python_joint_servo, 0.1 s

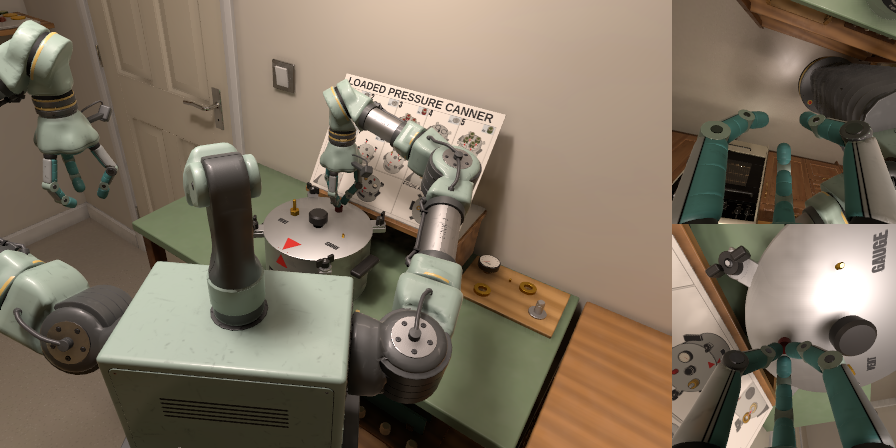R joints 104 18 -86 73 -126 128 90, 565 -89 190, 0 -1 -100, -19 98 -1, 6, tips 0 -10 147, 9 5 147, -10 6 147. L joints 154 65 -110 114 -112 150 -85, 302 353 329, 0 0 -100, 24 -97 0, 41, tips 0 29 146, 25 -14 146, -25 -14 146. Torso joints 313. Base. Camera -371 -131 771, 82 4 -57, 8 -100 4
right.servo_j([1.813, 0.309, -1.495, 1.270, -2.194, 2.228, 1.575])
right.gripper.move(0.006)
right.move_thumb(0.000, -0.010, 0.147)
right.move_index(0.009, 0.005, 0.147)
right.move_middle(-0.010, 0.006, 0.147)
left.servo_j([2.684, 1.127, -1.919, 1.986, -1.950, 2.625, -1.488])
left.gripper.move(0.041)
left.move_thumb(0.000, 0.029, 0.146)
left.move_index(0.025, -0.014, 0.146)
left.move_middle(-0.025, -0.014, 0.146)
torso.move(0.313)
base.move(0.000, 0.000, 0.000)

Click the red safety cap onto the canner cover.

right.servo_j([1.811, 0.309, -1.494, 1.271, -2.195, 2.226, 1.577])
right.gripper.move(0.000)
right.move_thumb(0.000, -0.005, 0.147)
right.move_index(0.004, 0.002, 0.147)
right.move_middle(-0.005, 0.003, 0.147)
left.gripper.move(0.042)
left.move_index(0.025, -0.015, 0.146)
